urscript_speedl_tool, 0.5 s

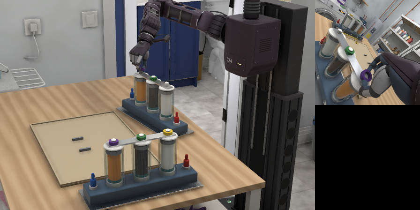R -61 663 1953, -8 98 -20, -38 -22 -90, 14, tips 14 19 91, 15 54 92, 5 38 52, -8 36 47, -18 35 43. Base. Camera 847, 0 38 92, 100 -1 0

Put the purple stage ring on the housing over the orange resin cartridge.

speedl(in_tool([-0.001, 0.000, 0.015, 0.33, 0.00, 0.00]), a=5)
rq_move(255)
set_thumb([0.000, 0.000, 0.000])
set_index([0.000, 0.000, 0.000])
set_middle([0.000, 0.000, 0.000])
set_ring([0.000, 0.000, 0.000])
set_little([0.000, 0.000, 0.000])
set_base([0.000, 0.000, 0.000])
